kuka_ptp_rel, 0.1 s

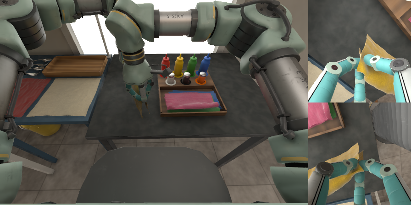R joints 105 5 -90 96 -110 116 96, 410 40 167, -7 -9 -99, -72 69 -1, 2, tips 0 -11 145, 3 2 144, -11 6 144. L joints 112 14 -117 62 -90 93 -90, 631 106 168, 8 -4 -100, -24 -97 2, 3, tips 0 17 145, 1 1 143, -9 -5 144. Torso joints 281. Base. Head 0 50. Camera 104 0 511, 64 0 -77, 0 -100 0

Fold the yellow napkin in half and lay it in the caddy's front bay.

R: PTP_REL {A1 0.85, A2 1.51, A3 -0.79, A4 1.19, A5 0.21, A6 0.00, A7 -3.43}
R: GRIP(0.0)
L: PTP_REL {A1 0.28, A2 0.55, A3 0.43, A4 1.47, A5 -0.09, A6 -0.65, A7 4.15}
L: GRIP(0.0)
